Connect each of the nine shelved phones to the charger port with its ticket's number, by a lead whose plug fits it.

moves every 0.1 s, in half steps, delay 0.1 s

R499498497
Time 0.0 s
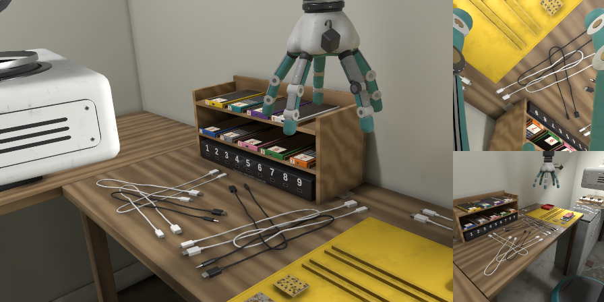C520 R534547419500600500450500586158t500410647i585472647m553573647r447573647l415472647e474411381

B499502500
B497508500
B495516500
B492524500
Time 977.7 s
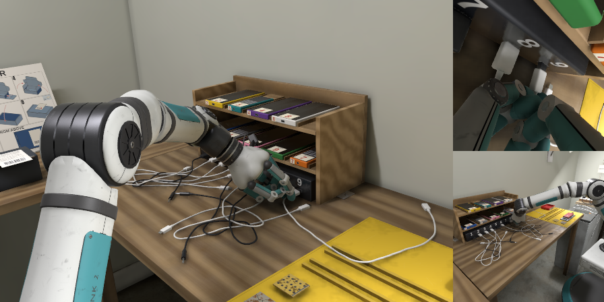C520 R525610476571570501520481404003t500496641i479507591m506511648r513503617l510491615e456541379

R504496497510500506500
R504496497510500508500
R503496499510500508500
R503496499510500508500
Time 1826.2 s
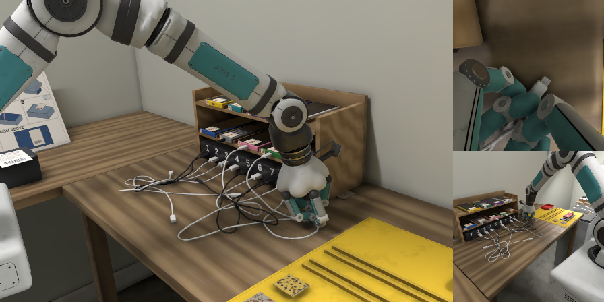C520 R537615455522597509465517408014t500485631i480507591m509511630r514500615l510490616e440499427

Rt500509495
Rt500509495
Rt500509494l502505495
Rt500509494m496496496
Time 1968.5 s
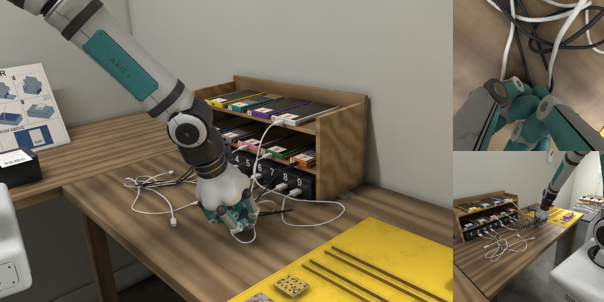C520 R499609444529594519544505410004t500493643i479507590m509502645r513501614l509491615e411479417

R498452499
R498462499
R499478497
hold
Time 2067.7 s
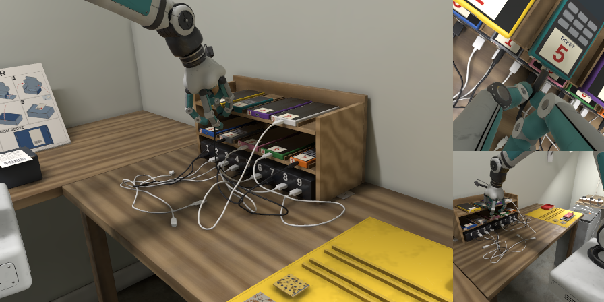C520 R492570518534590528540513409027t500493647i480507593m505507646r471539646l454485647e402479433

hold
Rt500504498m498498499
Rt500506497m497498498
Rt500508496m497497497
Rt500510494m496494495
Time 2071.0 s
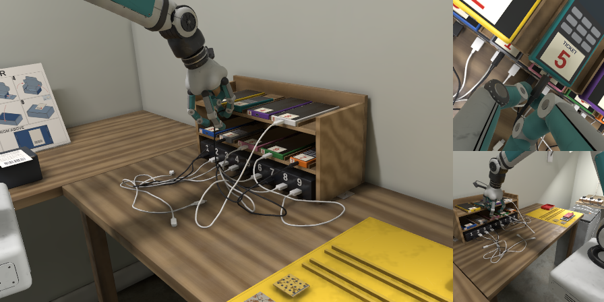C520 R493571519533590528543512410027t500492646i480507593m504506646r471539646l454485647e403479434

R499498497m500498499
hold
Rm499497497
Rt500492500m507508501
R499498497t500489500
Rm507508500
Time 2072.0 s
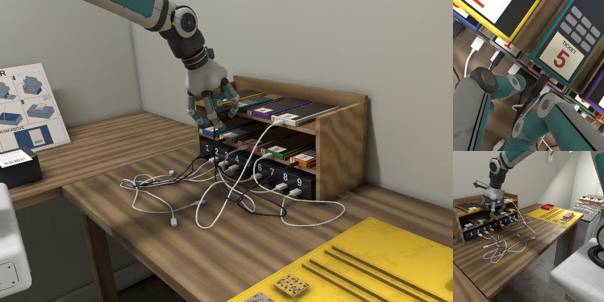C520 R493572519533590528543512410042t500481646i480507593m511516646r471539646l454485647e403479434

hold
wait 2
R497494496498502503500
R497490496493504508500
R497488496492504510500
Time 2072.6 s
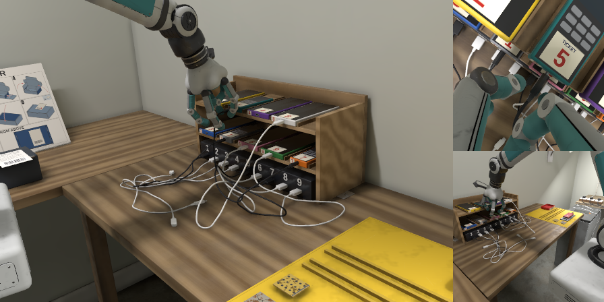C520 R492571518532591526542511410041t500481646i480507593m511515646r471539646l454485647e403479434

R497488496492504510500
hold
hold
hold
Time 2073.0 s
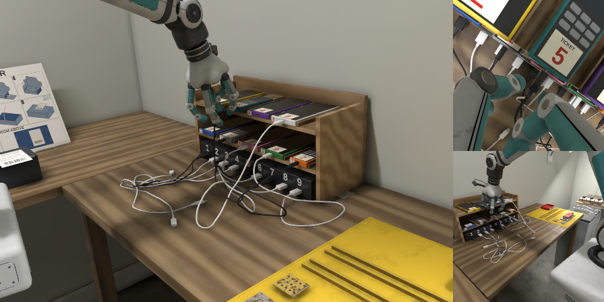C520 R492570518528594521539509409041t500481646i480507593m511515646r471539646l454485647e405480436

hold
R498500499
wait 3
Rt500511500m494492499
hold
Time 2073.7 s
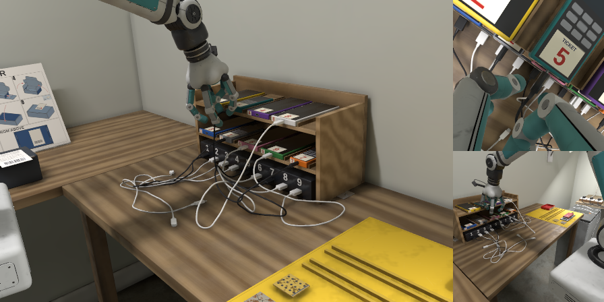C520 R492570518528594521539509409041t500482646i480507593m511515646r471539646l454485647e405480436

Rm494492499
Rt500503500m497496500
Rt500502500m497495500
Rt500503499m496493499
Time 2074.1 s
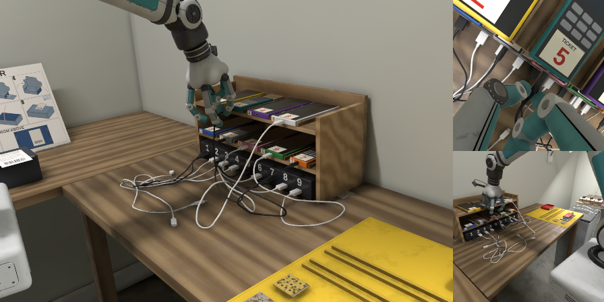C520 R492570518528594521539509409030t500491647i480507593m506509647r471539646l454485647e405480436

Rt500505498m496492498
Rt500506497m496491496
Rt500507495m496491494
Rt500508494m499494495
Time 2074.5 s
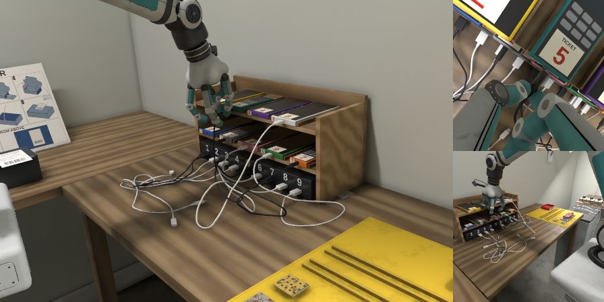C520 R492570518528594521539509409028t500491648i480507593m505507649r471539646l454485647e405480436

hold
hold
R499496497498500499500
hold
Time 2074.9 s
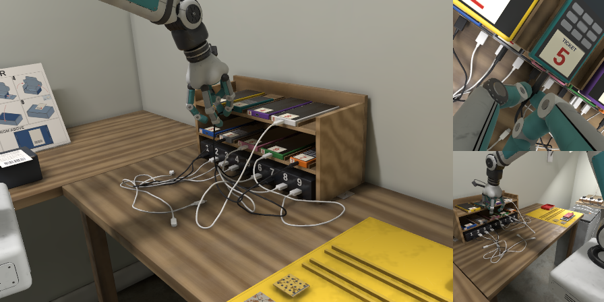C520 R492570518528594521539509409028t500492646i480507593m505508647r471539646l454485647e405480436

R501498498498500499500
hold
R503498499498498499500
hold
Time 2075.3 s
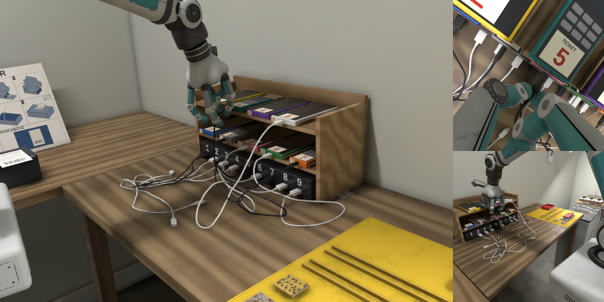C520 R492570518528594520540507408028t500492645i480507593m505508647r471539646l454485647e406481437

R500498500499500497500
R502498501499500497500
R502498501498498499500
R502496501498498499500
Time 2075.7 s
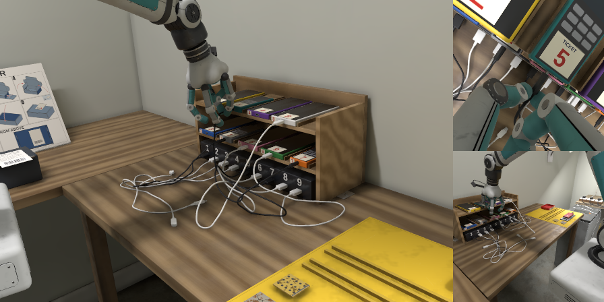C520 R492570519529594519540506409028t500493645i480507593m504509647r471539646l454485647e406481438

hold
R503496499499500497500
hold
hold
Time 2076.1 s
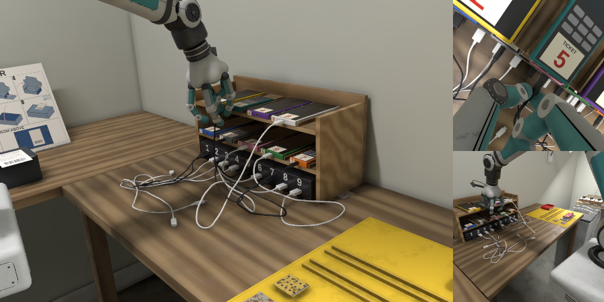C520 R492570519530594518541504409028t500493645i480507593m504509647r471539646l454485647e406481438

hold
R503496502
hold
R503498502501498498500t500498502m501496499
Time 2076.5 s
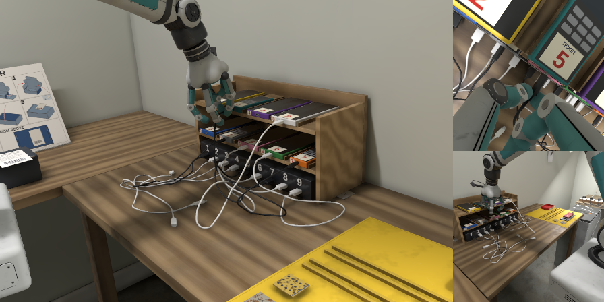C520 R492570519530594517541504409028t500493645i480507593m504510647r471539646l454485647e406481438

R504498500t500497503m503493498
R504498500t500496504m504491497
R504498500500500500500t500497504m504488497
R503500502t500500502m505487496
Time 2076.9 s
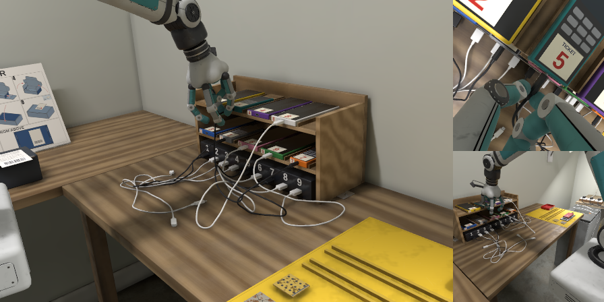C520 R493570519530594518542503409030t500489649i480507593m504508646r471539646l454485647e406481438

R503500504t500505498m507488497
R500498504499498497500
hold
R503496504t500507493m504501501
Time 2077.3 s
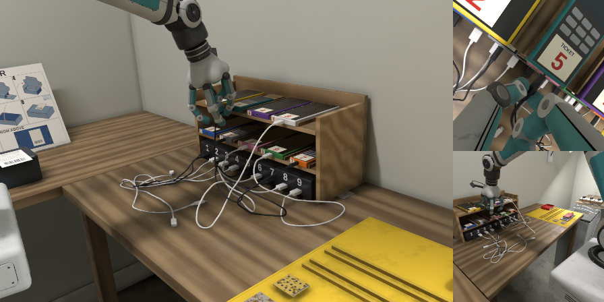C520 R493570519531594517542502409029t500488650i480507593m503506646r471539646l454485647e406482439

Rt500506492m506502501
Rt500506492m508501502
Rt500508491m508497501
R499498497t500506496m504495499
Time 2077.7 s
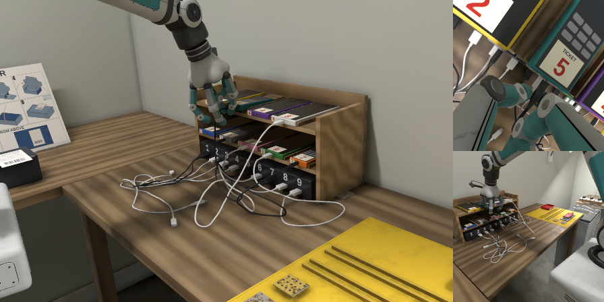C520 R493570520531594517542502409029t500493643i480507593m508509648r471539646l454485647e406482439

Rt500504502m498493497
hold
hold
hold
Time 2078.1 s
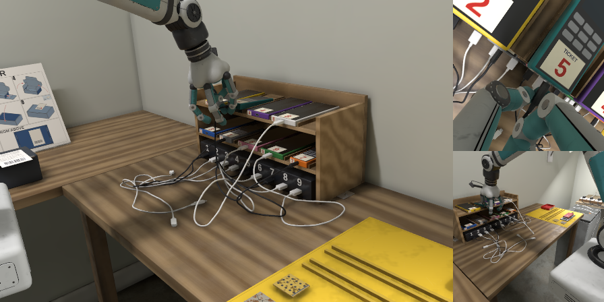C520 R494570520531593517542502409026t500497644i480507593m510506648r471539646l454485647e406482439

R499498497t500493504m495501499
R497500496t500488505
R497502496t500490505m495500499
Rt500499500m495499498
R499502497t500504498m495497498
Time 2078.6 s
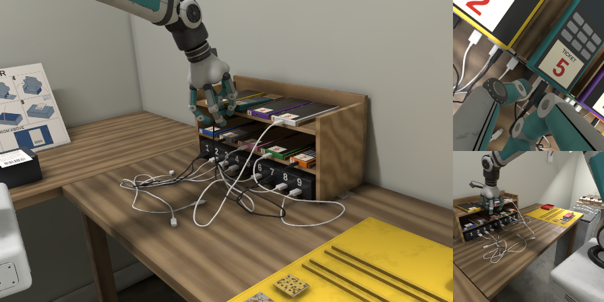C520 R493571520531593517542502409032t500487649i480507593m506508647r471539646l454485647e406482439

Rm495496497
R498502499t500503499m496495497
Rm499495497
R498502499m502495498
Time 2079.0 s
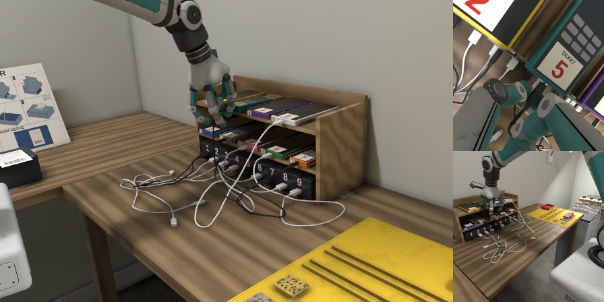C520 R493571520531593517542502409027t500491647i480507593m502506646r471539646l454485647e406482439

Rm504496499
R497500496m506497500
R497500496m503500501
Rm500501500
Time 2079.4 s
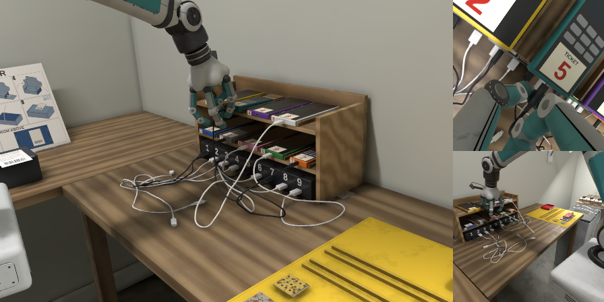C520 R493572520531593517542502409027t500491647i480507593m505505646r471539646l454485647e406482439

Rm499501500
Rm498502500
Rm497501500
hold
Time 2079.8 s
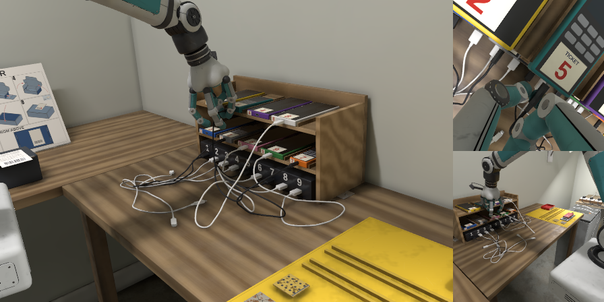C520 R493572520531593517542502409028t500492647i480507593m505507646r471539646l454485647e406482439

R499498497m499499500
Rt500491500m507508501
Rt500488500m508507501
Rt500489500m507507501
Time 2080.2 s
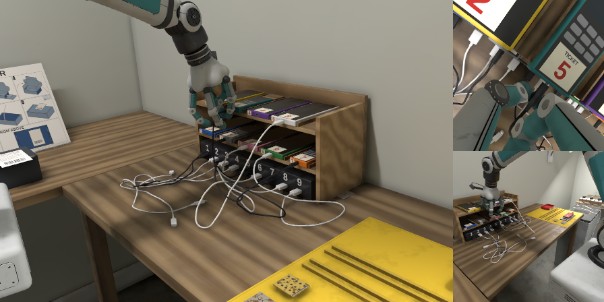C520 R493572520531593517542502409032t500488647i480507593m506510647r471539646l454485647e406482439

Rm504505500
Rm502503499
hold
hold
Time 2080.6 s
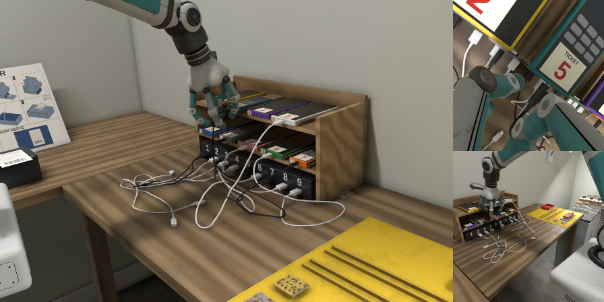C520 R493572520531593517542502409043t500480647i480507593m511516647r471539646l454485647e406482439

hold
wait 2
R499496497502500501500
R498494495502502501500
R498490492503504504500
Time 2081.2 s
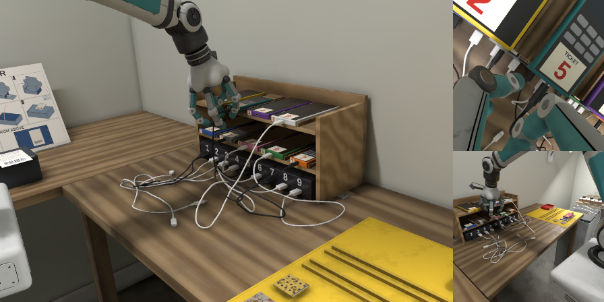C520 R493572520531594517542503409044t500480647i480507593m512517646r471539646l454485647e406482439

R495488493504506505500
R495488493505506503500
R496490491505506503500
R498490492504504505500
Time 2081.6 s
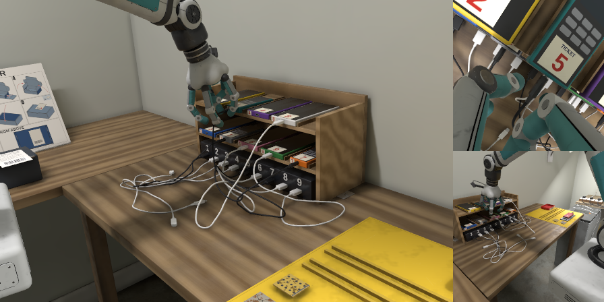C520 R492570519529594519538507408044t500480647i480507593m512517646r471539646l454485647e406481438

R498492495503504504500
hold
hold
hold
R497500496504498493500
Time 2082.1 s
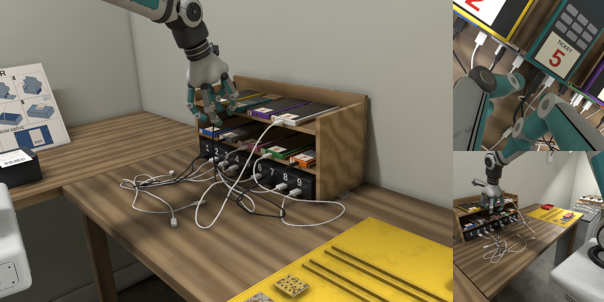C520 R492569518528594520536509407044t500480647i480507593m512517646r471539646l454485647e405481437

R494500494507496488500
R492500493508496486500
R494498494508498486500
R497500496505498491500
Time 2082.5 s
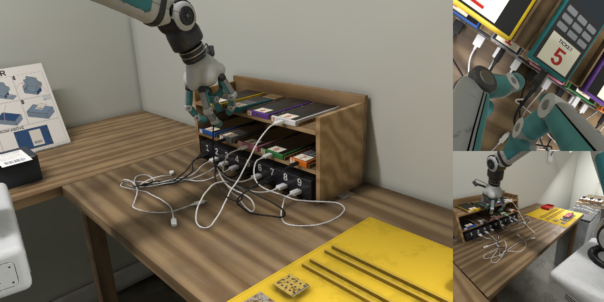C520 R491570518535590525539510408044t500480647i480507593m512517646r471539646l454485647e401478433

hold
R499498497
hold
hold
hold
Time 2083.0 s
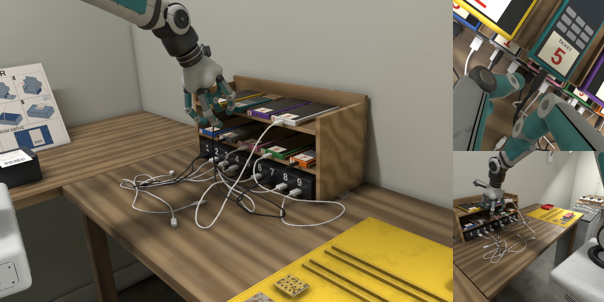C520 R491570518537589526540510409044t500480647i480507593m512517646r471539646l454485647e401478433

Rt500512500m494491500
hold
Rm494491499
Rm496495499
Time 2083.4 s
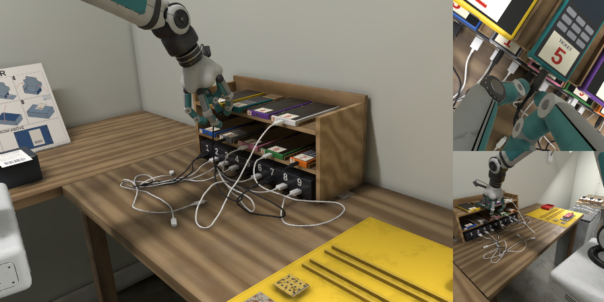C520 R491570518537589526540510409032t500490647i480507593m507510647r471539646l454485647e401478433

Rt500502499
Rt500503499m497496499
Rt500504498m497494498
Rt500505498m496493497
Rt500506497m496492496
Rm496491495
Rt500507496m496491494
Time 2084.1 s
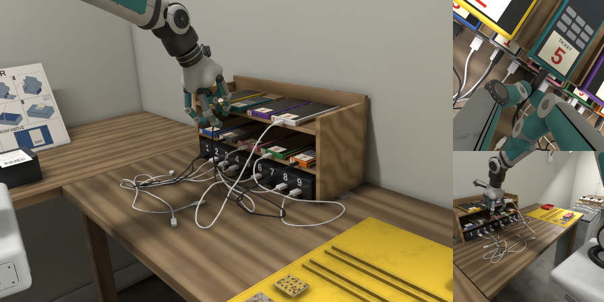C520 R491570518537589526540510409028t500492647i480507593m505507647r471539646l454485647e401478433

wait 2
R501498498
R503498499
R503498502498500499500
hold
R502498501499500497500
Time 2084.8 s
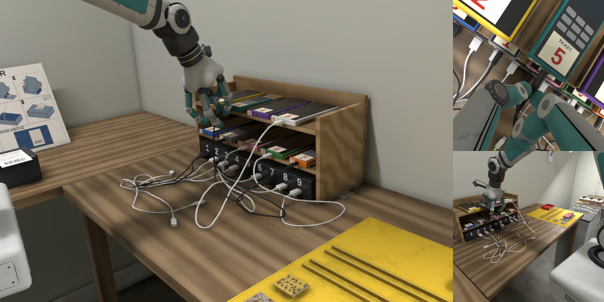C520 R492570518537589525540509409028t500492647i480507593m505507647r471539646l454485647e401478434

R501498498
hold
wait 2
R500498500
R502498501500498500500
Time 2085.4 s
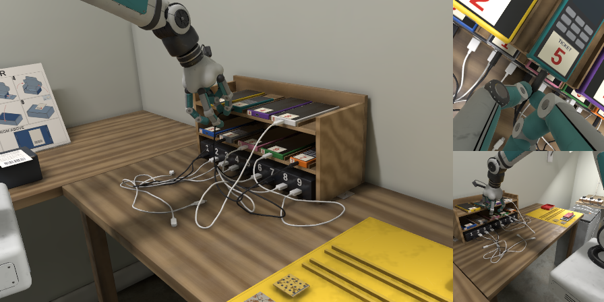C520 R492570519538589525540509409028t500492647i480507593m505508647r471539646l454485647e402479434

R505498503
R505498503502498501500
R507498504t500499500m502497499
R507498504500498500500m504495499
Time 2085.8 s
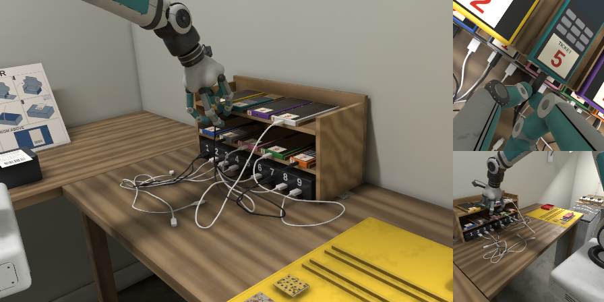C520 R492570519537589526541509409028t500493646i480507593m503509647r471539646l454485647e402479435

Rm505493498
R506500501501498498500t500499501m507490498
R503498499m508488497
R501498498t500500501m509487497
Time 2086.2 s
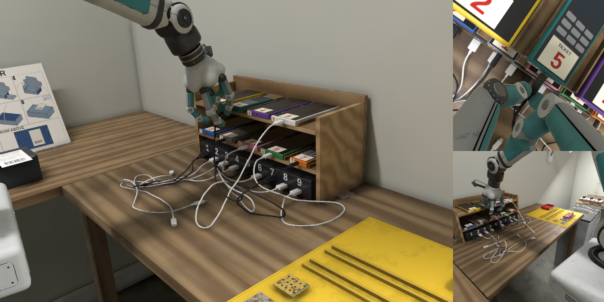C520 R493570519537589525542508409028t500491647i480507593m503509647r471539646l454485647e403479435

R501498498503504499500
R499498497501506498500t500503499m500499500
Rt500505497m499501500
Rt500508495m497501500
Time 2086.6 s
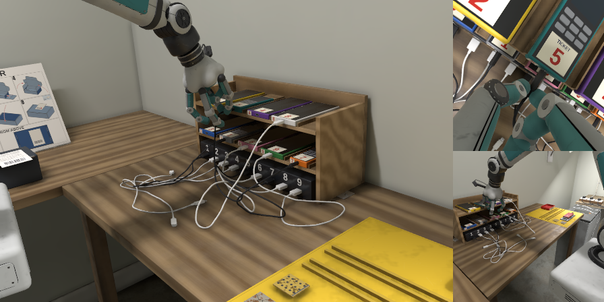C520 R492570519538589525540509409029t500489648i480507593m506506647r471539646l454485647e402479434

Rt500508494m498499499
Rt500507494m498496498
Rm499493496
R501500498
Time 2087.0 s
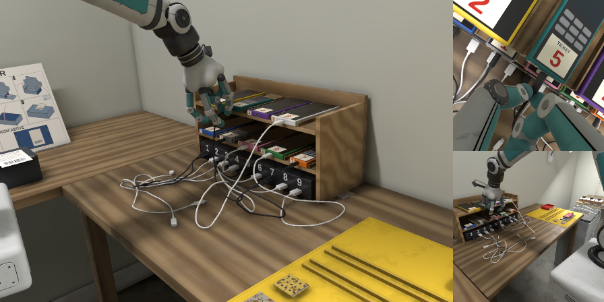C520 R492570519539589525540508409028t500494644i480507593m504510648r471539646l454485647e402479434

R503500502502498501500
R505498503502496501500
R505498503500496500500t500496504m502495499
R507500504t500494507m503492499
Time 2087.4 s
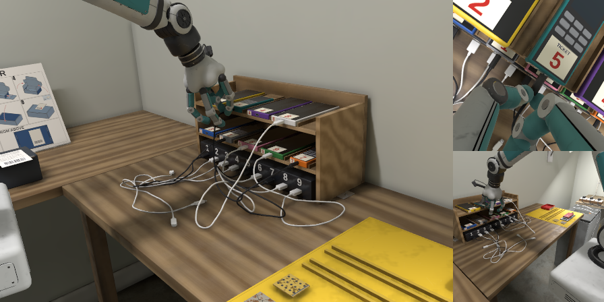C520 R493570519538589526541509409027t500495643i480507593m503510647r471539646l454485647e402479435

R509500505500498500500t500496505m505488498
R509500505t500493506m507485497
Rt500498501m509484496
Rt500503498m510486497
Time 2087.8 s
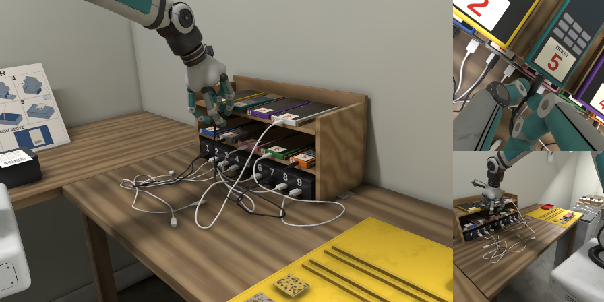C520 R493570519537589525542508410030t500488650i480507593m501508646r471539646l454485647e403479435

R503500504
R501500503503498499500
R497498501t500510492m507501501
R496498500501504498500t500513489m510502501
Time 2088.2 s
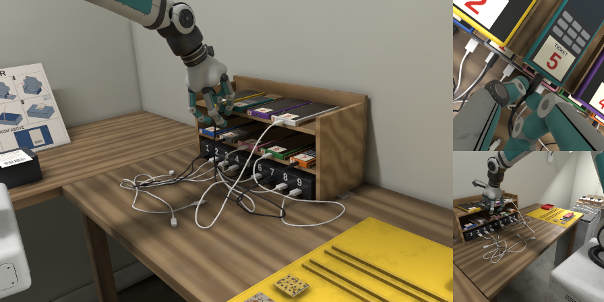C520 R494570519537589526542509410030t500486650i480507593m501506646r471539646l454485647e403479435

R494498499500506500500t500514487m512502500
R497498498500504500500t500514487m511498499
Rt500510494m508493499
Rt500503503m501488498
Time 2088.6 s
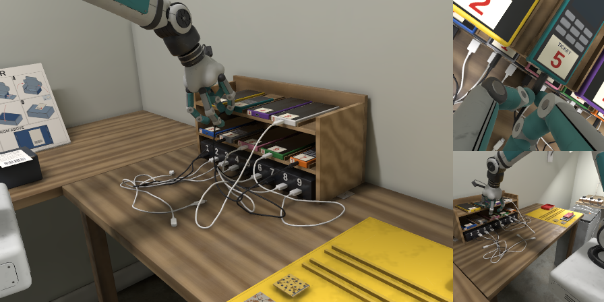C520 R492570519538589525540509409028t500500637i480507593m513511647r471539646l454485647e402479435

hold
Rt500489506m502503500
Rt500486499m504510500
Rt500486499m503511500
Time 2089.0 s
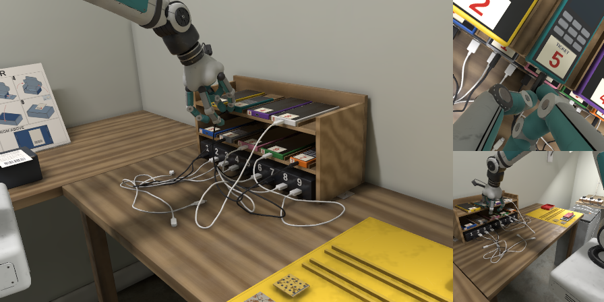C520 R492569519539589525539509409028t500501641i480507593m515507648r471539646l454485647e402479434

Rt500485499m502507500
Rm499500499
Rt500495503m496499499
Rt500498505
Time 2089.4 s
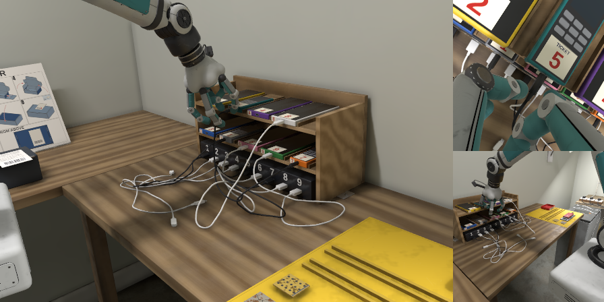C520 R493570519538589525540509409043t500483640i480507593m517516648r471539646l454485647e402479435

Rt500499505m496501499
Rt500499503
Rt500499502
Rt500499501
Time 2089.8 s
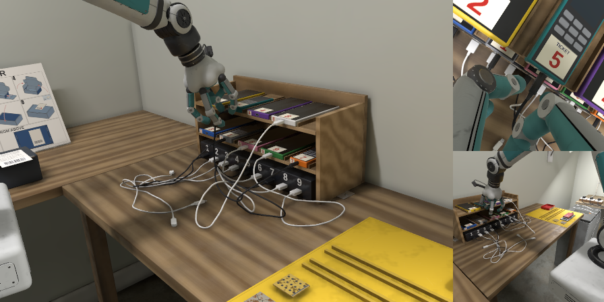C520 R493570519538589525540509409043t500480646i480507593m512516647r471539646l454485647e402479435

Rt500499501
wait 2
R497498494503498502500
R496498491505494503500
hold
R498498495
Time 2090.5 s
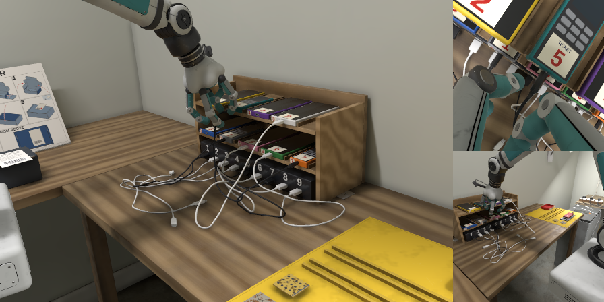C520 R492570518536589528542511410043t500480647i480507593m512516647r471539646l454485647e402478433

hold
hold
Rt500509500m494492499
Rt500512500
Rm494492499
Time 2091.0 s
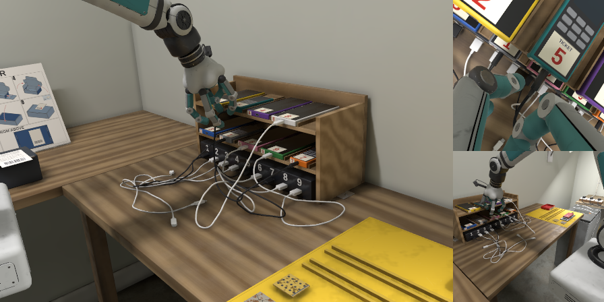C520 R492570518536589528542511410038t500484647i480507593m510513647r471539646l454485647e402478433

Rm496495500
hold
Rt500503499m497497500
Rt500504499m496495499
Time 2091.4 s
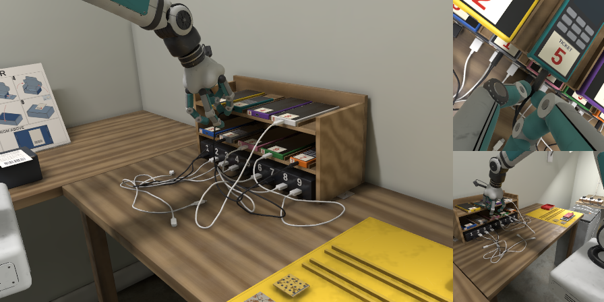C520 R492570518536589528542511410029t500491647i480507593m506508647r471539646l454485647e402478433

Rt500505498m496494498
Rt500506497m495493496
Rm496492495
Rt500506495m496491493
hold
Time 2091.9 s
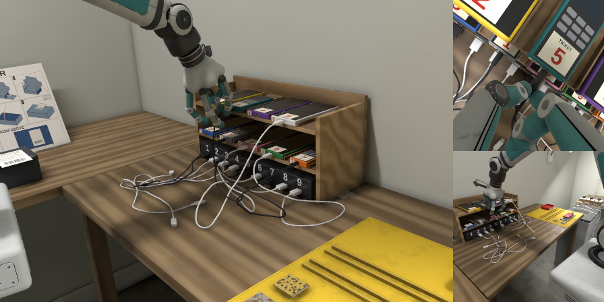C520 R492570518536589528542511410028t500492647i480507593m505507648r471539646l454485647e402478433

R499498497
hold
hold
R503498499
R503498502500498500500
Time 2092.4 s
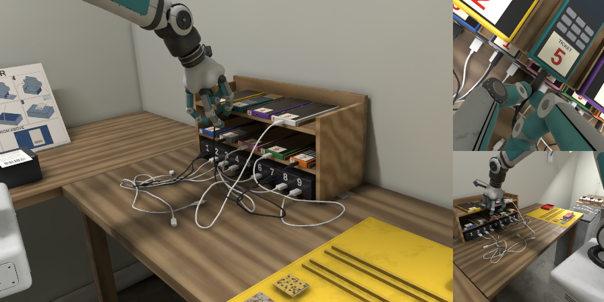C520 R492570518536589528542511410028t500491646i480507593m505507647r471539646l454485647e402478433

R505498503
R507498504502498501500
R508498507
R508498507t500500502m503497500
